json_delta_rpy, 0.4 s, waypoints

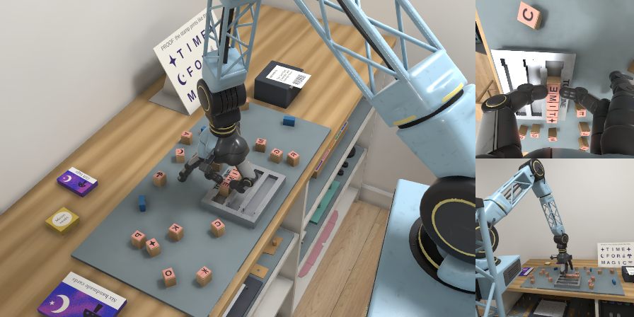R 553 -274 52, -1 -3 -100, 99 -15 0, 18, tips 0 -24 158, 30 106 171, 0 18 160, -30 106 170. Base. Camera 199 599 996, 26 -69 -67, -94 -35 0

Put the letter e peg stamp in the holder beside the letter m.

{"arm": {"position": {"x": 0.1, "y": -1.2, "z": -2.0}, "rotation": {"roll": 0.7, "pitch": -0.2, "yaw": 0.0}, "grip": 0.02, "thumb": {"thumb_x": 0.0, "thumb_y": 3.0, "thumb_z": -1.3}, "index": {"index_x": 0.0, "index_y": 0.1, "index_z": -0.3}, "middle": {"middle_x": 0.0, "middle_y": -3.5, "middle_z": -1.4}, "ring": {"ring_x": 0.0, "ring_y": 0.8, "ring_z": -0.4}}, "base": {"forward": 0.1, "left": 0.0, "turn_left": 0.0}}
